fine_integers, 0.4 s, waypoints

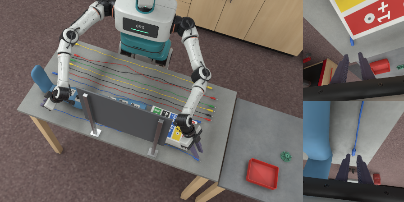R 619 -416 45, -3 -61 -79, 100 -5 0, 20. L 667 485 85, 20 51 -84, -93 36 -1, 29. Base. Camera 1198 262 1449, -48 -6 -87, -26 96 8
61881,-41598,4488,18945,17945,-6495,1955,66732,48543,8525,-14827,21659,4347,2919,0,0,0

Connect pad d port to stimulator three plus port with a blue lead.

61755,-43126,2620,18944,17945,-6522,1955,66948,48900,3812,-14273,22062,4260,2919,-4,1,-1
